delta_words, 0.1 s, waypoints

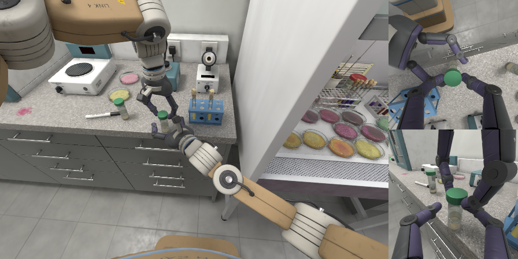R -112 424 400, -61 20 77, 79 0 62, 46, tips 0 -31 146, 0 31 146. L -107 389 401, -1 100 1, -95 -1 30, 29, tips 0 22 145, 0 -23 146. Camera 480, 0 76 65, 100 0 0

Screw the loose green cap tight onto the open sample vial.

R tipright 1 close 1t500500500i500498500 L left 2 up 5 away 2 tipaway 0 close 15t500490497i500515496
